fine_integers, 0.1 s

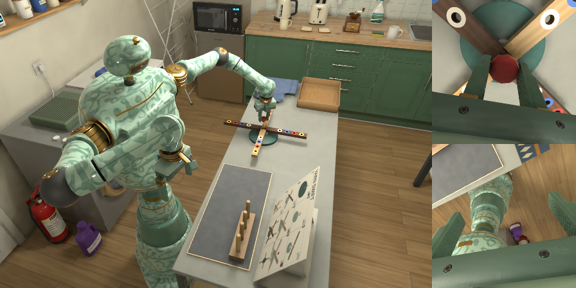R 370 -225 442, 0 0 -100, 0 -100 0, 110. L 295 626 122, -2 1 -100, 70 71 0, 34. Base. Camera 809 -682 1127, -41 64 -65, 86 52 -3
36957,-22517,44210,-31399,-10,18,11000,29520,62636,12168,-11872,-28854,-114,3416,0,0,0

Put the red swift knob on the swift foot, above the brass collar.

37013,-22465,44214,-31399,-13,21,11000,30208,62098,11901,-9855,-29613,-72,2420,5,9,3
